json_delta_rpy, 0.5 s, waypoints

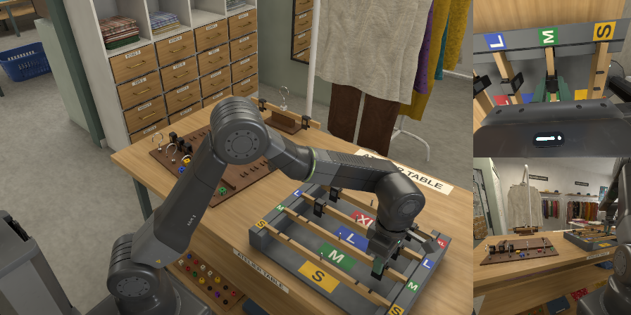R 454 -440 76, 0 0 -100, -100 6 0, 21. Base. Camera -178 -564 834, 59 54 -59, 65 -76 -5

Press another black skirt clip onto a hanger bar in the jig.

{"arm": {"position": {"x": -1.5, "y": 1.1, "z": -15.4}, "grip": 0.00}}
